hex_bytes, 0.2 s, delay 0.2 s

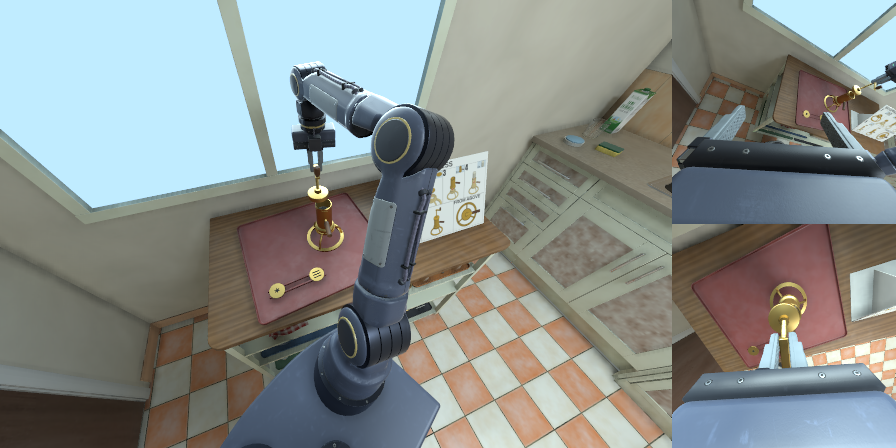R -60 393 566, 0 100 1, 99 0 14, 14. L -438 232 -31, -11 66 74, 83 -36 44, 110. Base. Head -47 49. Camera 732, 0 76 65, 100 0 0

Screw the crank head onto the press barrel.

80180986080D8027E6FFF803801804800800800000800800800800800
